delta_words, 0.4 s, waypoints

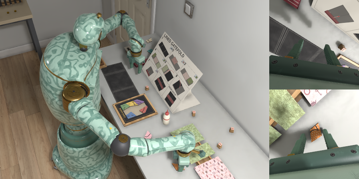R 232 1241 674, -1 100 1, 0 1 -100, 49. L 16 1186 1307, -1 100 -1, 70 0 -72, 60. Base. Camera 1270, 1 73 69, 100 -1 0

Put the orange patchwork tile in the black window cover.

R left 2 down 11 near 4 L right 0 B500500500
